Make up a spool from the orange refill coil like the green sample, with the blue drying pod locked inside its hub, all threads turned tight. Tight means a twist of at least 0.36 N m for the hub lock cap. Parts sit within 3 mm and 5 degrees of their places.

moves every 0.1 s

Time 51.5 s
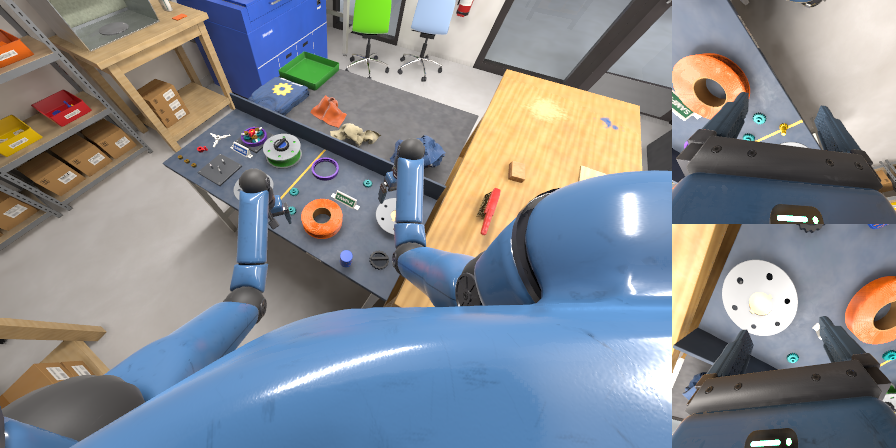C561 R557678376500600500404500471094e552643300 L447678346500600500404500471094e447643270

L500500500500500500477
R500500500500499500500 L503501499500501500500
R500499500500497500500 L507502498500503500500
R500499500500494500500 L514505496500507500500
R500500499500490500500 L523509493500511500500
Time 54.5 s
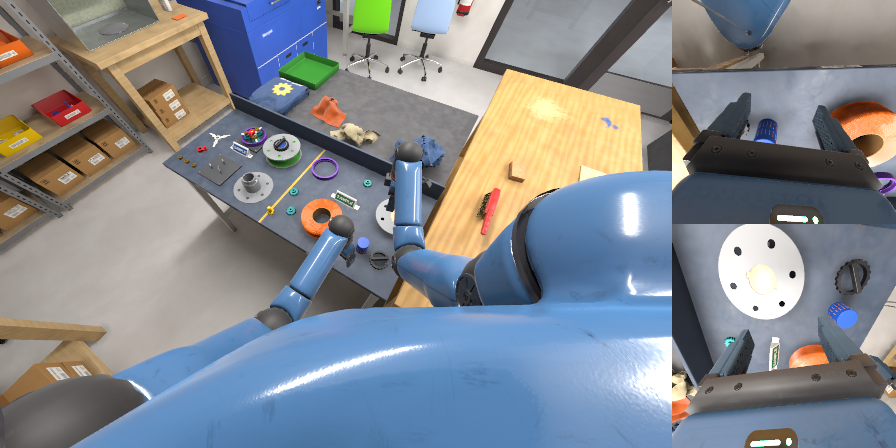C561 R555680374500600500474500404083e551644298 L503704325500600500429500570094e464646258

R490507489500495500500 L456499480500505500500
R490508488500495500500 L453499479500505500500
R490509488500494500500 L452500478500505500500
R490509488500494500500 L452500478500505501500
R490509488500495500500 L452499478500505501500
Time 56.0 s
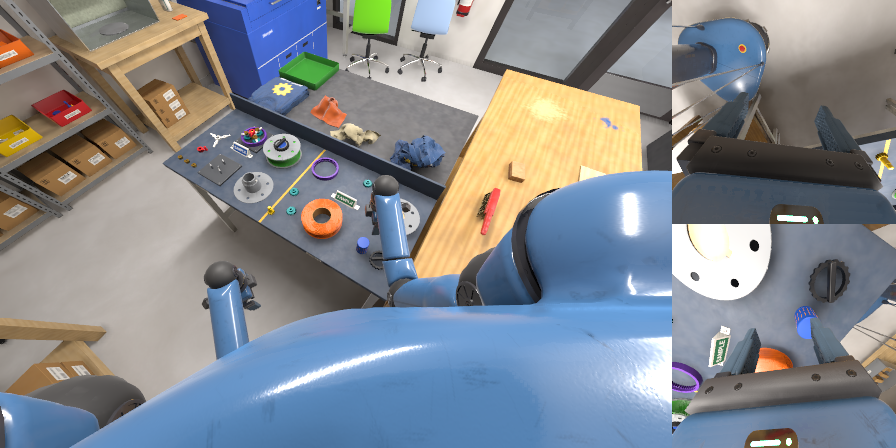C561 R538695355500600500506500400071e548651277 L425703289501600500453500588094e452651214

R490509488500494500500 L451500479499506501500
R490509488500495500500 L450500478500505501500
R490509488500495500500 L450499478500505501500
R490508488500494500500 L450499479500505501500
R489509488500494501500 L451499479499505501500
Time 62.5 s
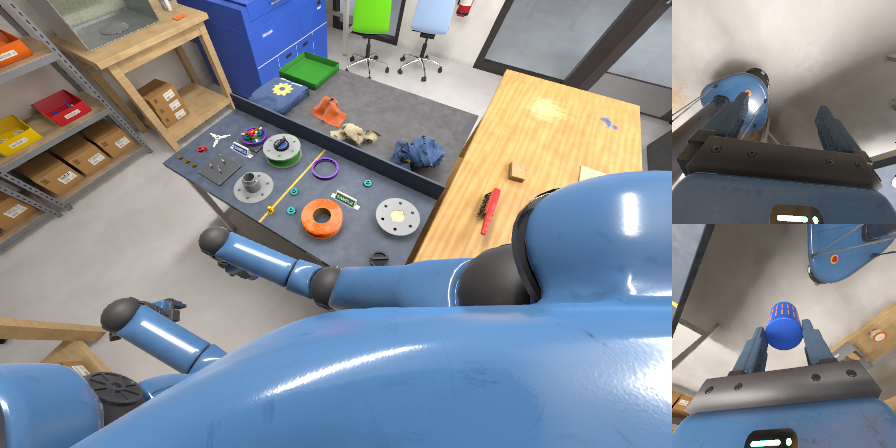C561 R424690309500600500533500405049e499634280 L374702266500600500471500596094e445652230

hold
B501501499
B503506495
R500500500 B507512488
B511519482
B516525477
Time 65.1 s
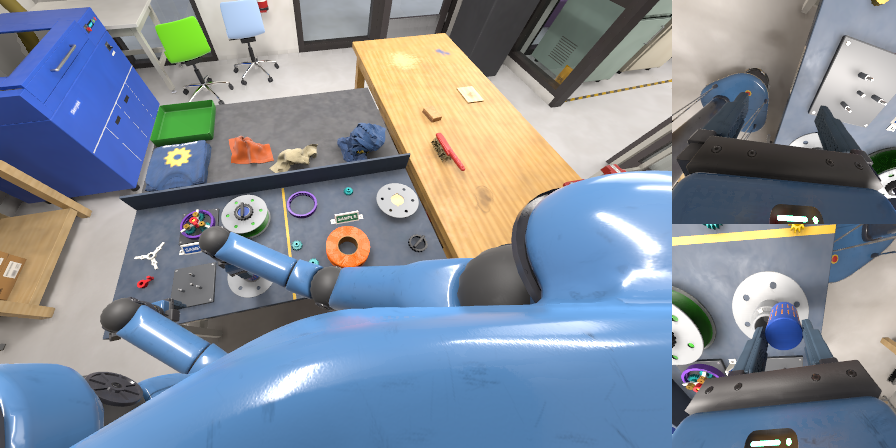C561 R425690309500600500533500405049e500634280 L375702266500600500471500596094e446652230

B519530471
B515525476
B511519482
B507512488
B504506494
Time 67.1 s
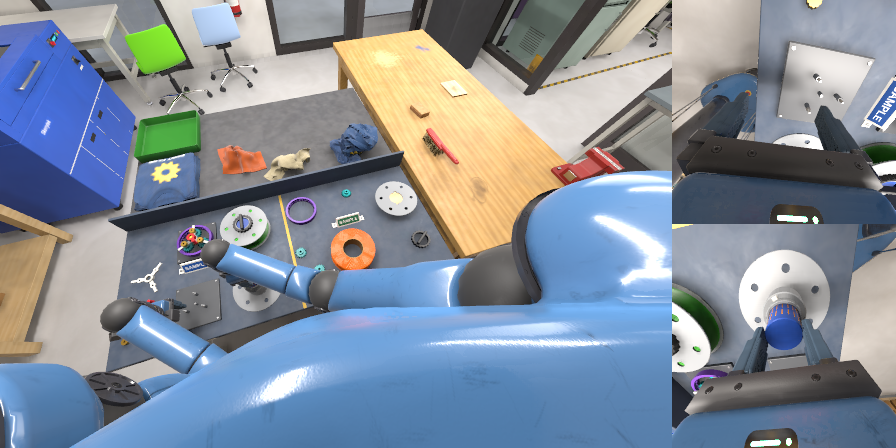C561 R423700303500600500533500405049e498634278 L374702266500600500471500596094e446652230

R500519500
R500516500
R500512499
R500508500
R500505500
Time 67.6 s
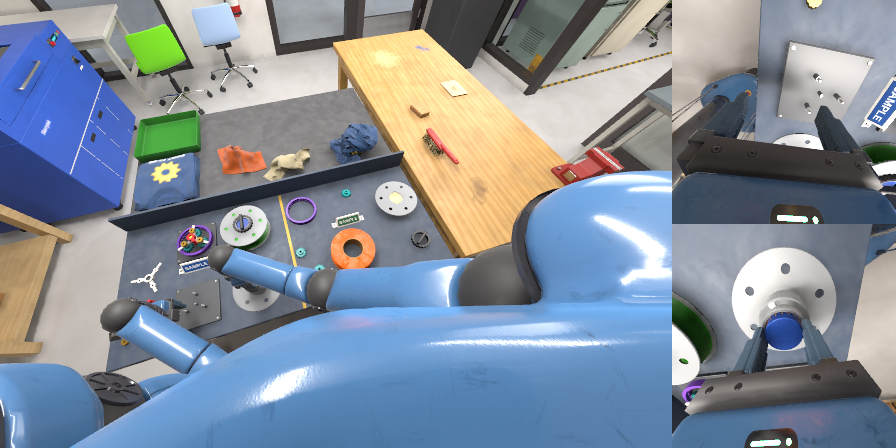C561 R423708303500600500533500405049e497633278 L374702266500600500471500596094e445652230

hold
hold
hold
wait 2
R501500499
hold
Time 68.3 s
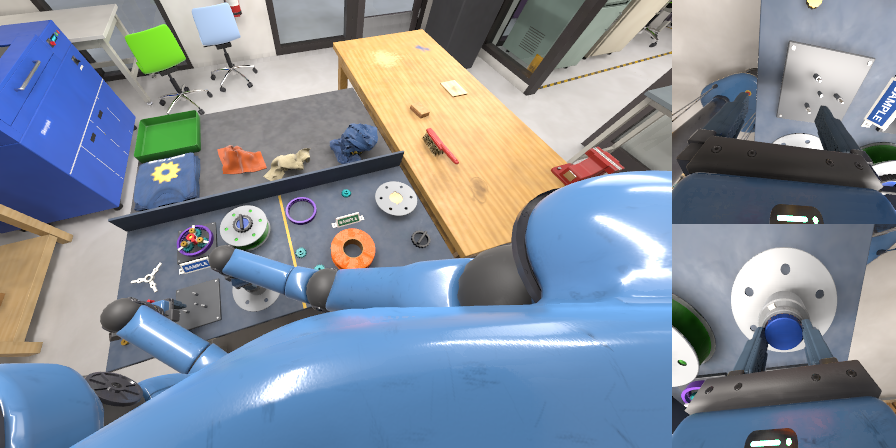C561 R423709303500600500533500405049e497633278 L374702266500600500471500596094e445652230

R501499500
hold
hold
R500500500500500500506
hold
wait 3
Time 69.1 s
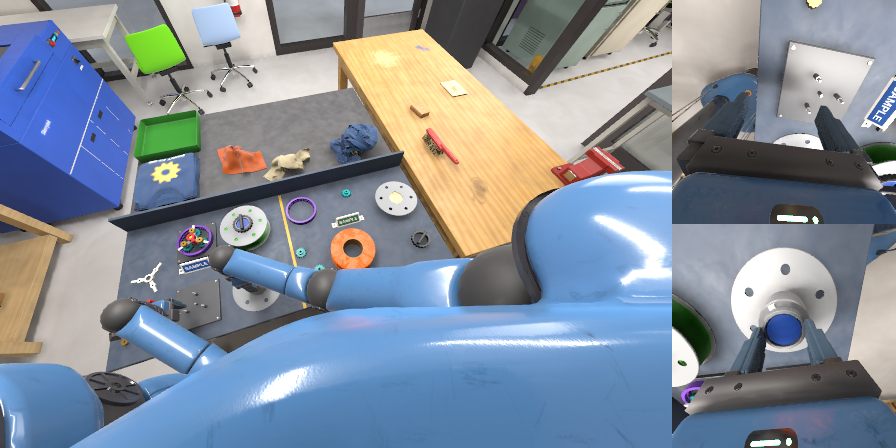C561 R423709303500600500533500405055e497633278 L374702266500600500471500596094e445652230

hold
R501499500500500500539 L501500500
R503495501 L506500503
R508491503 L512500507
R520490507 L524500512
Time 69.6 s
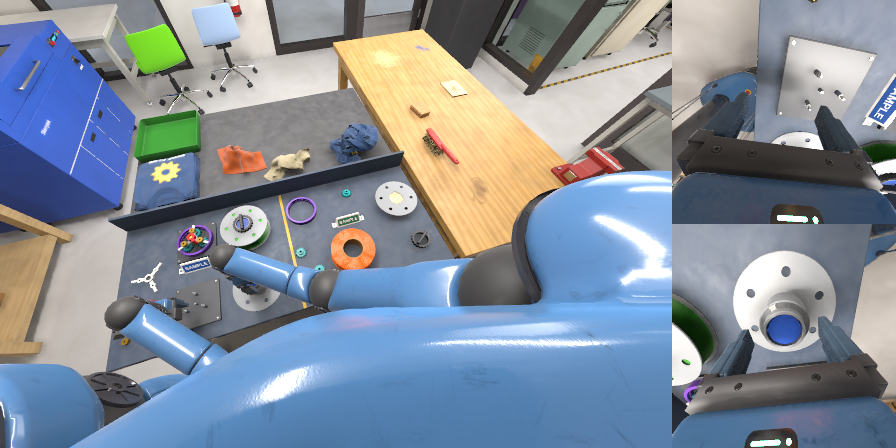C561 R425707304500600500533500405094e499635278 L377702267500600500471500596094e447652229

R533492511 L534500518
R542496514 L542500522
R547499516 L546500524
R548500517 L547501525
R547501517 L546501525
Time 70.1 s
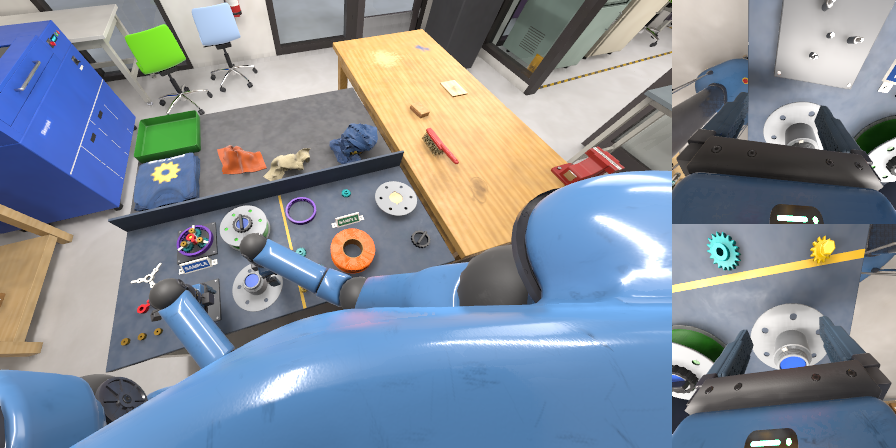C561 R446704312500600500533500405094e518645276 L399703279499600500471500596094e454652221

R546501516500501499500 L546501525
R547500516 L546501525
R547500517 L546501525
R547500517 L547501525500499499500
R547500517 L547501526
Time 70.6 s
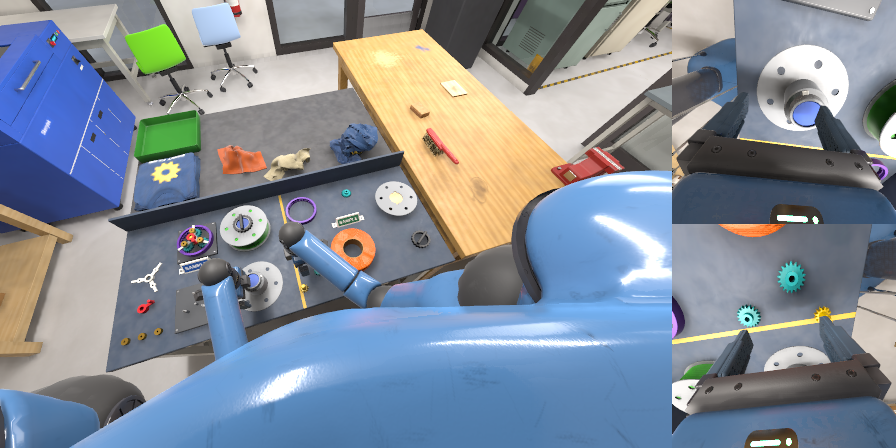C561 R472704321500600500532500405094e535650272 L424703293499600500471500596094e451652218

R547500516 L547501526
R547501516 L546501526
R547500517 L546500526
R547500517501501500500 L547500526
R547500517 L547501526
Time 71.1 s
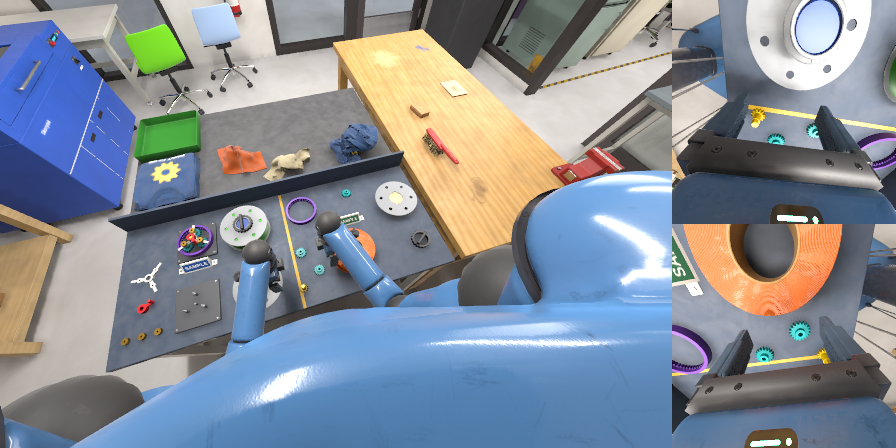C561 R498705331500600500531500405094e546652266 L450704307499600500470500596094e447652228

R547500517 L547501526
R547500517 L547500526
R547500517 L546500526
R547500517 L546501526
R546500517 L546501525
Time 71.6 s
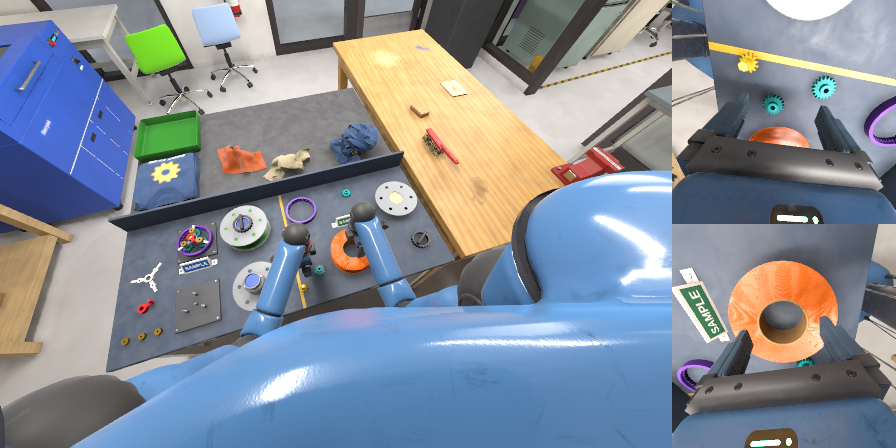C561 R524705340499600500531501405094e549652263 L475705321499600500470500596094e452651245

R545501517500501499500 L544501524
R539504514 L538503521
R530506511 L530506516501499500500
R518507507 L518508510
R508507504 L508507504
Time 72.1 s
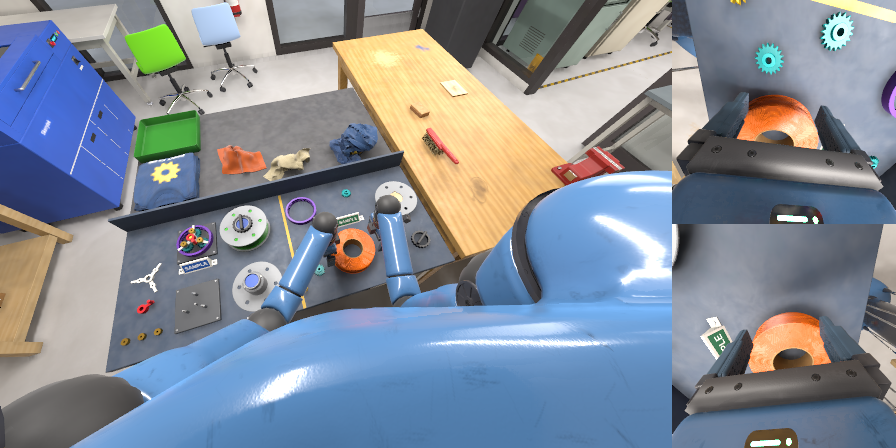C561 R542707346500600500530500405094e549652266 L493707331499600500470500595094e460646258

R502505501 L502504501500500499500
L500501500
hold
hold
hold
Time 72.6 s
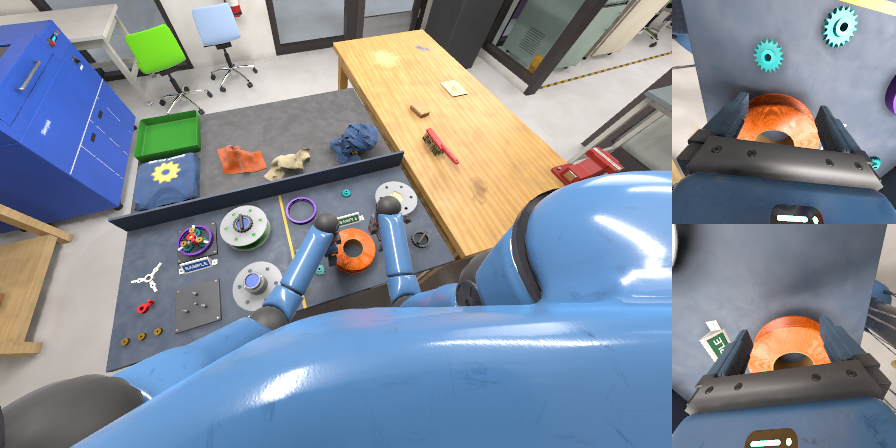C561 R543708347500600501530500405094e550652267 L494709331500600500470500595094e461646259

hold
hold
L500500500
hold
hold
R501504500 L501504500
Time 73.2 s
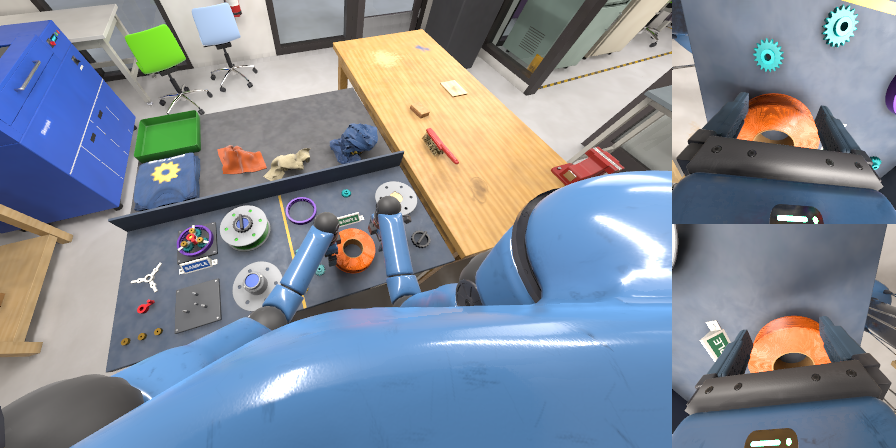C561 R543708347500600500530500405094e549652267 L494709331500600500470500595094e461646259

R502510500 L502510500
R501520500 L501519500
R500527500 L500526500
R499527500 L501527500
R497523499 L503523501
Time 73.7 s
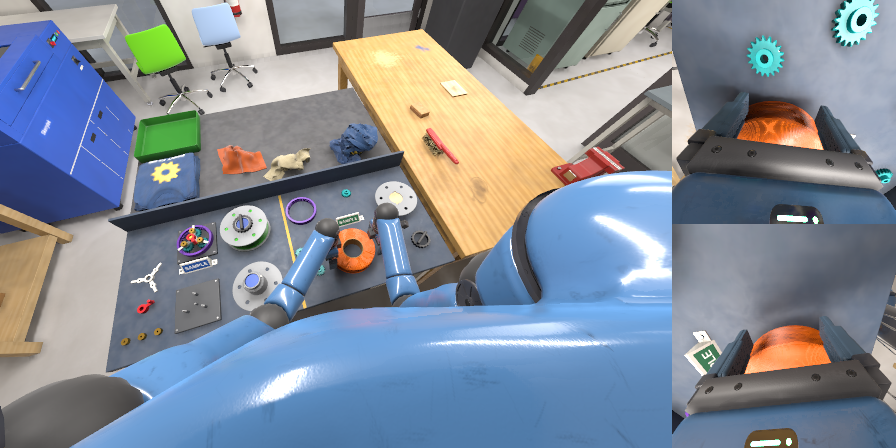C561 R543720347500600500530500405094e549652267 L495720331500600500470500595094e462645260

R493514498 L506514501
R491505497 L509505502
R491501497 L510500503
R491500497 L509500503
L510499503
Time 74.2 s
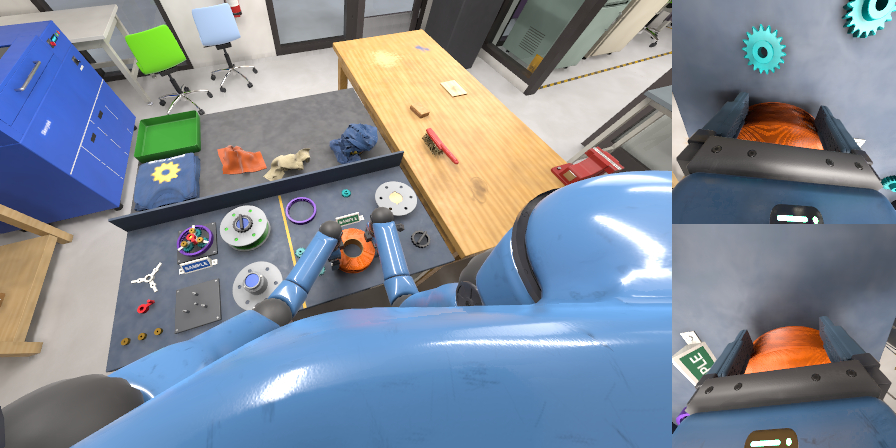C561 R541723346501600501531500405094e549652268 L497724332499600499470500595094e463644263

R491500497
hold
hold
R491493497 L510493503
R491484497 L510484503
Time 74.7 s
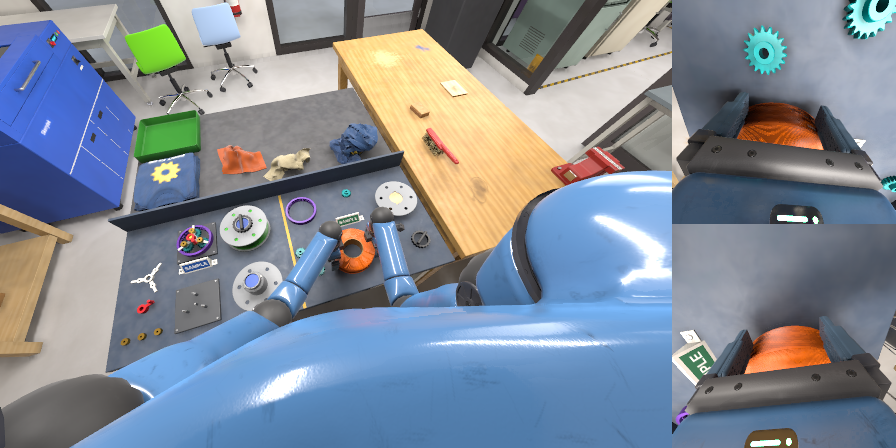C561 R541722345501600500531500405094e549652266 L497723331499600499470501595094e463644262

R491469498 L510467504
R489457496 L508454503
R478454493500499502500 L497451498501499499500
R464459489500498502500 L484456491501497499500
R450474484500497501500 L470471486501497499500
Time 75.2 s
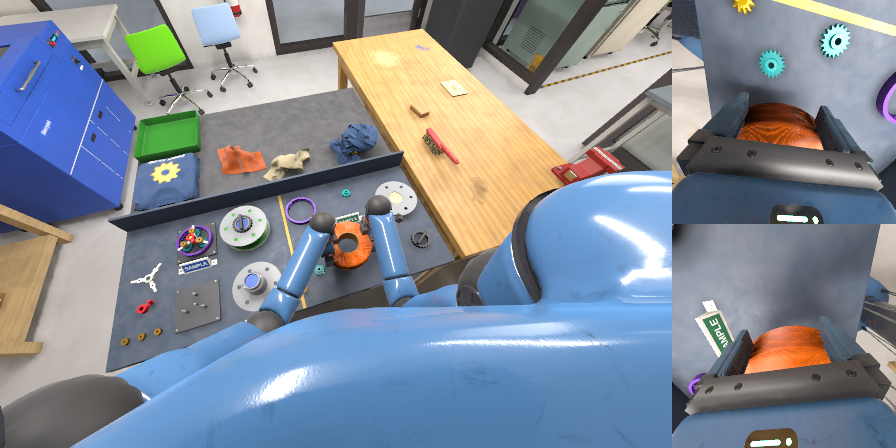C561 R532702343502600501534500406094e548652265 L489703328499600500467500594094e458647256

R441488482499497501500 L462486483501497499500
R438496481499496502500 L458493482501496499500
R437497481500496502500 L458495483501496499500
R438497480500497502500 L458495483501496500500
R438497480500496502500 L459495482501496500500
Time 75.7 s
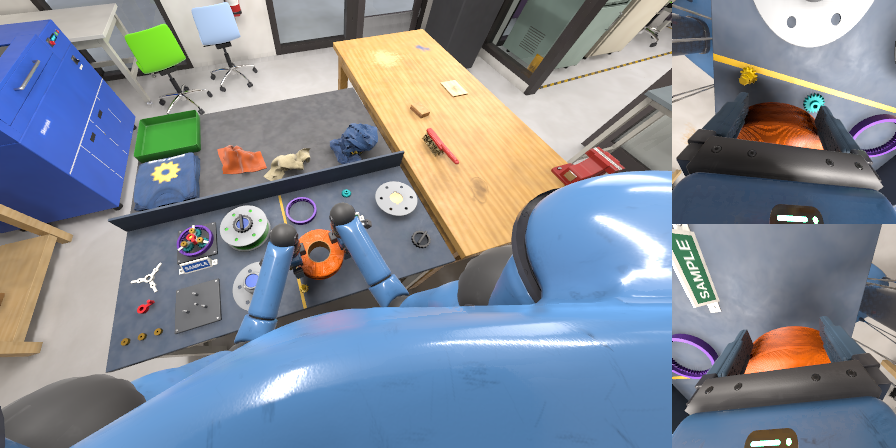C561 R505702334502600501540500408094e546652266 L462702316499600499460500592094e449652239

R438496480500496502500 L458495482501496500500
R437496480500496502500 L458496483501496500500
R437496480500496502500 L457496483501496500500
R437496480500496502500 L457496483501496499500
R437495480500496502500 L457496483501496500500
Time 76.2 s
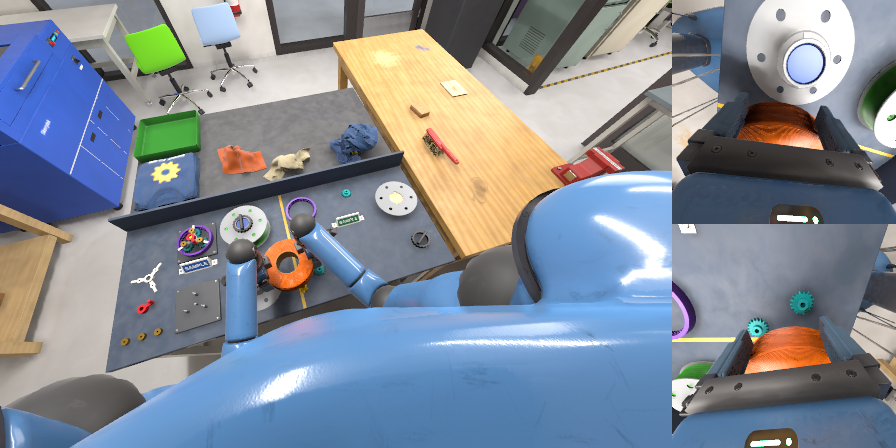C561 R479702327502600501546500411094e536650272 L437702305500600500454500589094e447652226

R437495480500496502500 L457495484500496500500
R437495479499496502500 L457495484500496500500
R438495479500496503500 L458496484501496500500
R444495481500497503500 L464496486501496500500
R453495483500497502500 L472496489
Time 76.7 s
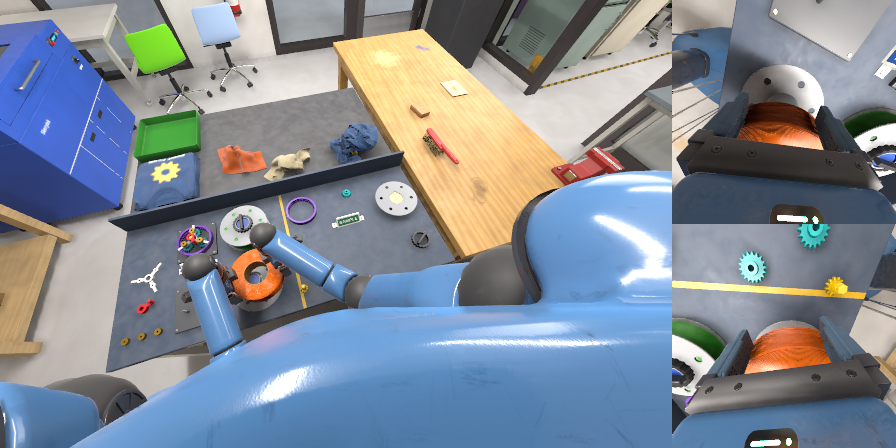C561 R449702318502600501553499415094e520645278 L410702293499600499448500585094e450652224

R464495487500498502500 L483496494501498499500
R475494490 L493496498501498499500
R484494492 L502496501
L506496503
hold
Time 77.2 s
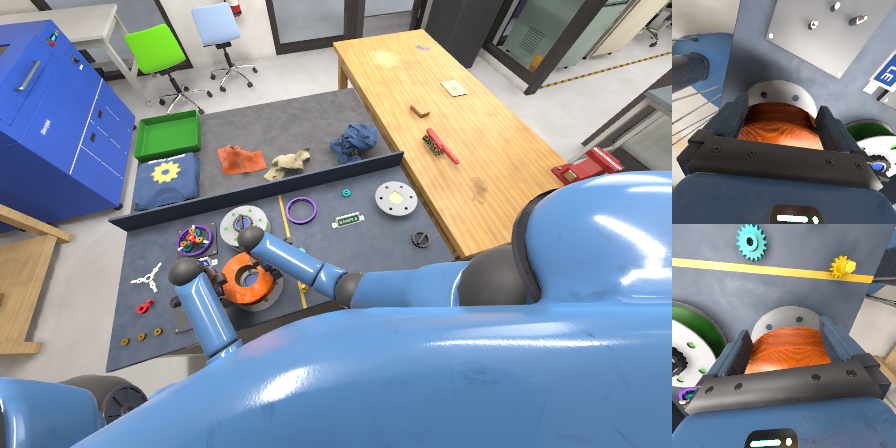C561 R443702316502600501554499416094e514642279 L404702291499600499447500585094e449652225

hold
hold
R489498495 L506500504
R488502495 L505504504
R489509495 L506510504
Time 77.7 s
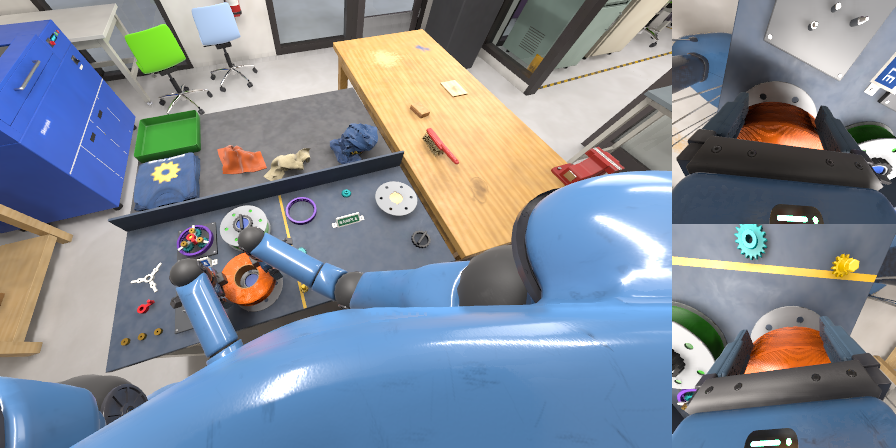C561 R443704316502600501554500416094e513642279 L403704291499600499447500585094e449652225

R490515495 L507516505
R491519495 L508521504
R491521495 L508523504
R490520495 L508522504
R490517495 L507519504
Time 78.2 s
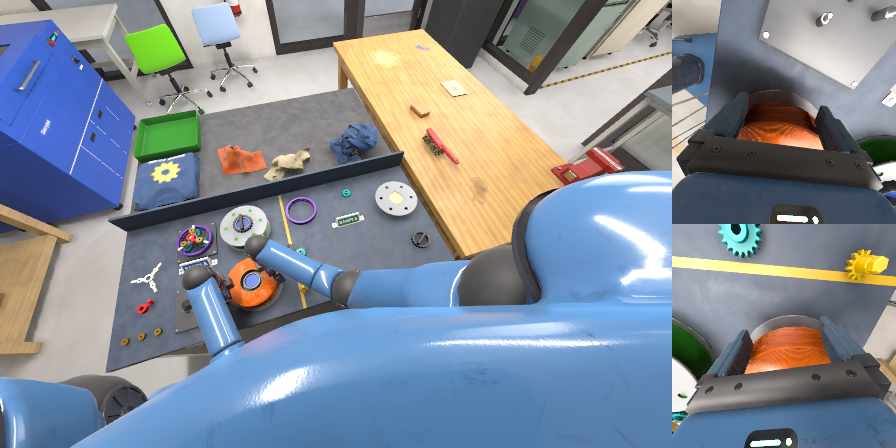C561 R443718316502600500554499416094e512641280 L404717291499600499447500585094e449652225

R490511495 L507514505
R490506495 L507509505
R490503495500499502500 L507505505
R490501495 L507502504
L507500505
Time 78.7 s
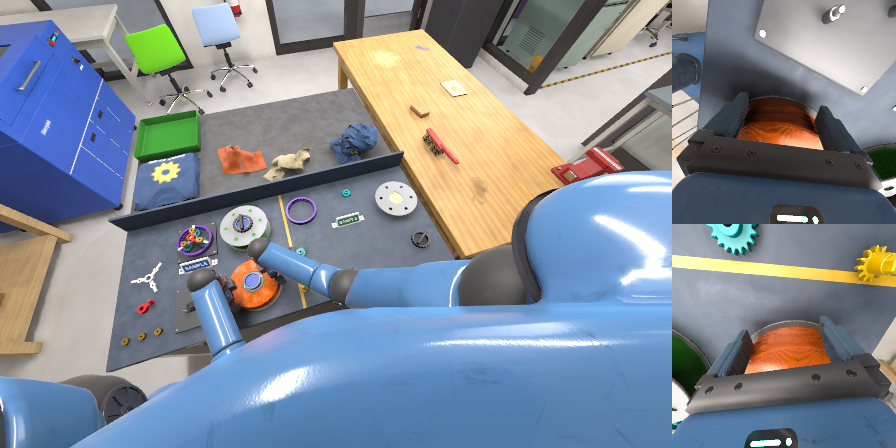C561 R443722316501600501554500416094e510640281 L403723291499600500446500584094e449652226

hold
L507498505
hold
R491498496 L506498504
R496498499 L502497502
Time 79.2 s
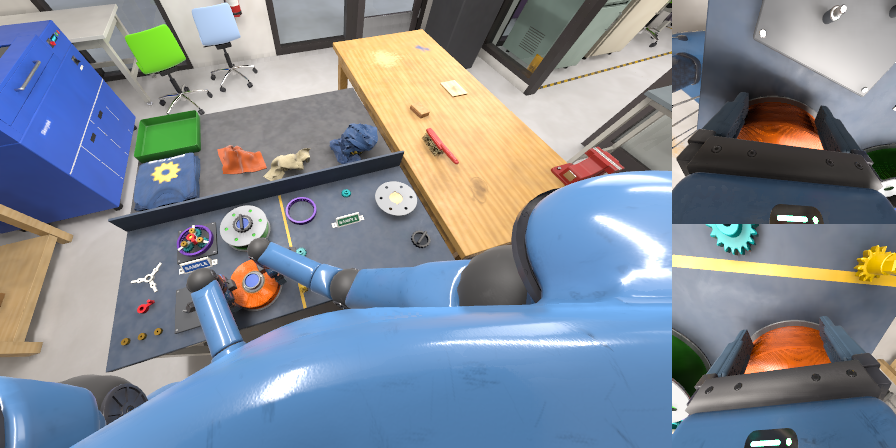C561 R443722316501600500554500416094e510641281 L403723291499600500446500584094e449652226

R501494502 L497494499
R504479504 L494480497
R508465506 L495466496
R513459512500499500500 L505459504500498500500
R519460519500498500500 L516460514500497500500
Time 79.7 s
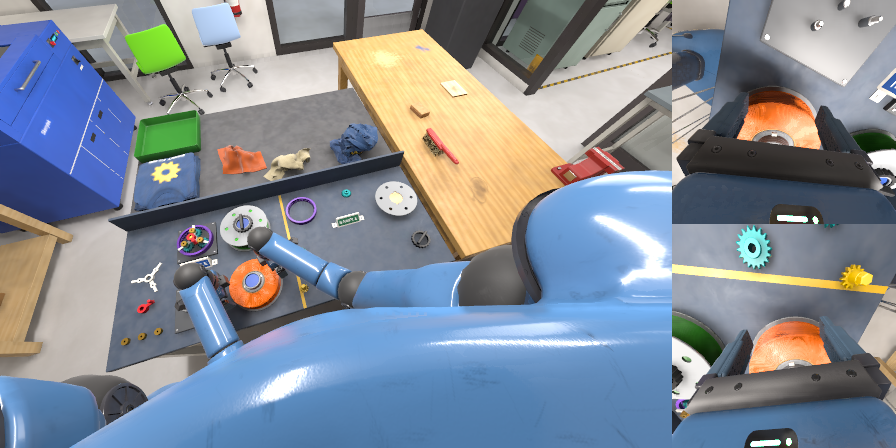C561 R447707320500600500555501417094e515643280 L404708292500600501445499583094e449652226

R526469529500497500500 L527468525499497500500
R532479537500497499500 L534479532499497500500
R535484541500497499500 L537485535500497500500
R535486541500497500500 L538486535500497499500
R535486539500497500500 L538486534500497499500
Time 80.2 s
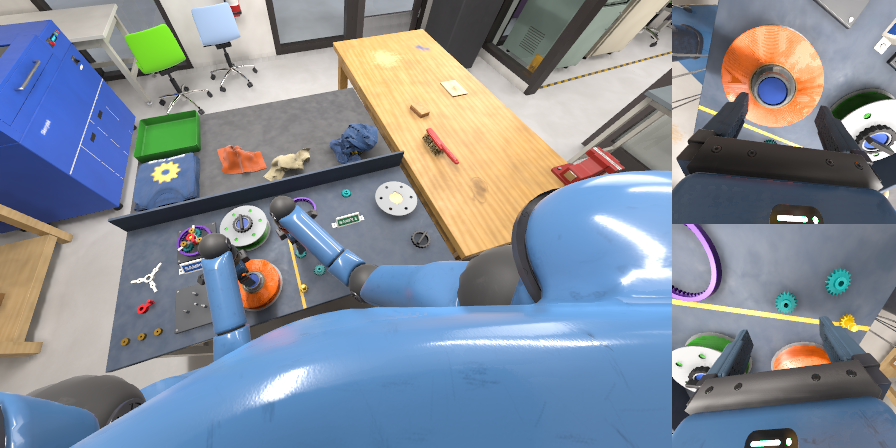C561 R464697340500600500560500420094e522644285 L422697309499600500440500580094e446652232

R535486538500497499500 L538486534500497500500
R535486539500497499500 L538486534500497500500
R534486539500497500500 L538486535501497499500
R534486539501497500500 L538486535500497499500
R535486539501497500500 L537486534500497499500
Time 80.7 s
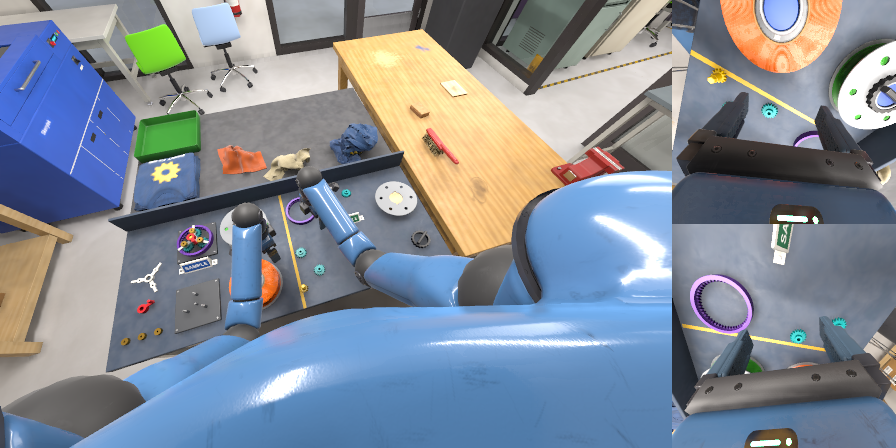C561 R483689362500600500565501424094e526642294 L443689328499600500436500576094e446650249

R535486539500497500500 L537486534500497499500
R534486539500497499500 L537486534500497500500
R534486539500497499500 L538485534501498500500
R534485539500497500500 L538485534501497499500
R534485539501497500500 L537486534500497499500
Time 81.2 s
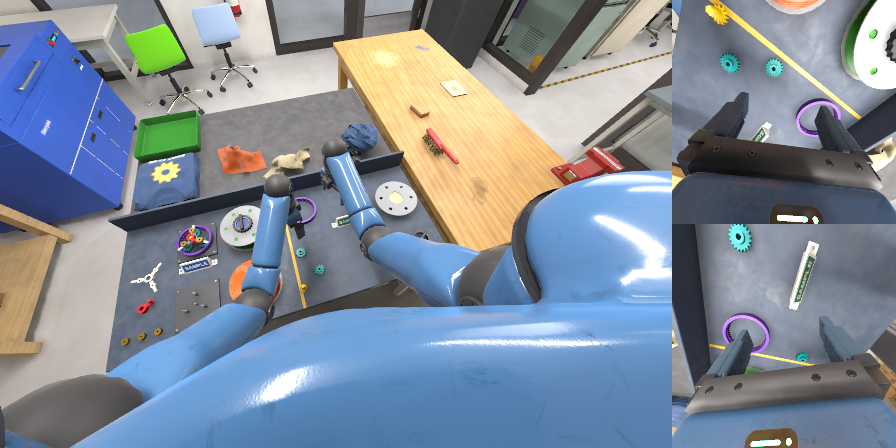C561 R502681384500600500569500428094e530636308 L463682347500600500431500573094e452643269

R534486539501498500500 L537486534500497500500
R534486538500498500500 L537485534500497500500
R533486537500497499500 L536486533501497500500
R529488533501497499500 L532488528
R524490526501498500500 L525490523501498499500
